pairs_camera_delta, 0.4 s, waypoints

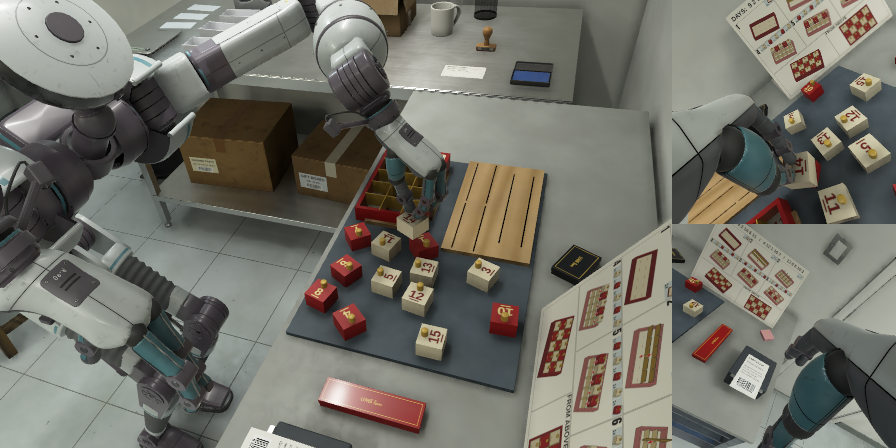R -212 157 590, 9 75 65, 93 18 -33, 119, tips 21 -14 152, 30 130 154, 6 130 155. L 148 -35 1013, 9 75 65, -86 -28 44, 0, tips 22 -49 153, 33 -68 154, 9 -68 155. Base. Camera 765, -9 -76 -65

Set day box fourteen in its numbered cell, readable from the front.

R: position x=+0 y=+0 z=+0 rotation rx=-0.1 ry=+0.0 rz=+0.1 thumb thumb_x=+0 thumb_y=+0 thumb_z=+0 | L: position x=+26 y=-59 z=+66 rotation rx=+2.4 ry=+21.5 rz=+19.7 thumb thumb_x=+0 thumb_y=-8 thumb_z=-2 index index_x=+0 index_y=+3 index_z=-1 middle middle_x=-1 middle_y=+5 middle_z=-2 | base forward=+0 left=+0 turn_left=+0.0
